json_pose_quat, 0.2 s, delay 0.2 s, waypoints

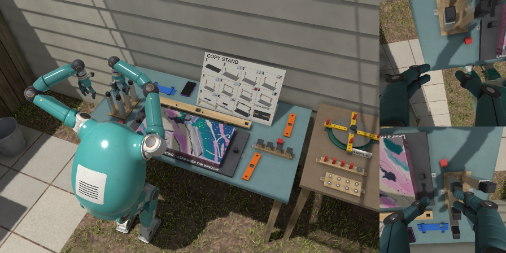R 450 198 943, -1 0 -100, 0 100 0, 45, tips 0 -34 145, 12 28 146, -12 28 146. L 326 351 972, 1 0 -100, -20 -98 0, 48, tips 0 33 145, 12 -32 147, -12 -32 147. Base. Camera -768 -876 2346, 59 29 -75, 40 -92 -4
{"right": {"position": [0.450, 0.198, 0.943], "rotation": [0.005, -0.001, -1.000, -0.001], "gripper": 0.045, "thumb": [0.000, -0.034, 0.145], "index": [0.012, 0.028, 0.146], "middle": [-0.012, 0.028, 0.146]}, "left": {"position": [0.326, 0.351, 0.972], "rotation": [0.001, -0.995, 0.101, -0.007], "gripper": 0.048, "thumb": [0.000, 0.033, 0.145], "index": [0.012, -0.032, 0.147], "middle": [-0.012, -0.032, 0.147]}, "base": [0.000, 0.000, 0.000]}

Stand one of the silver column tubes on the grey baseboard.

{"right": {"position": [0.442, 0.236, 0.937], "rotation": [-0.001, 0.000, -1.000, 0.000], "gripper": 0.047, "thumb": [0.000, -0.033, 0.146], "index": [0.012, 0.032, 0.147], "middle": [-0.012, 0.032, 0.147]}, "left": {"position": [0.326, 0.351, 0.973], "rotation": [0.000, -0.995, 0.099, -0.009], "thumb": [0.000, 0.033, 0.146]}, "base": [0.000, 0.000, -0.001]}
